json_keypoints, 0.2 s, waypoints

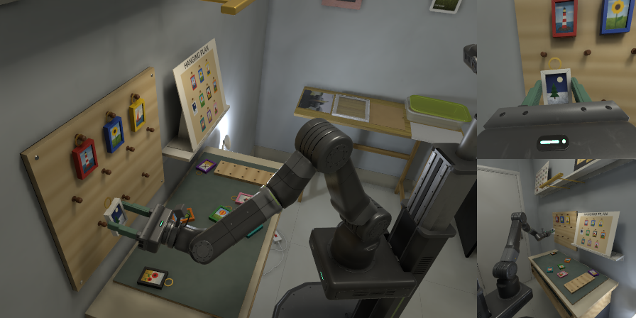R 782 119 323, 94 -26 22, -27 -96 6, 57. Base. Camera 574 741 953, -10 -80 -59, -100 8 6
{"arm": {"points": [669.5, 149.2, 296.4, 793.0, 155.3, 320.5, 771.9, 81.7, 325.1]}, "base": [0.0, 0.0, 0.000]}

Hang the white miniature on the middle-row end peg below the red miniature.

{"arm": {"points": [699.3, 183.4, 303.3, 818.3, 176.4, 339.6, 795.2, 113.6, 341.4]}}
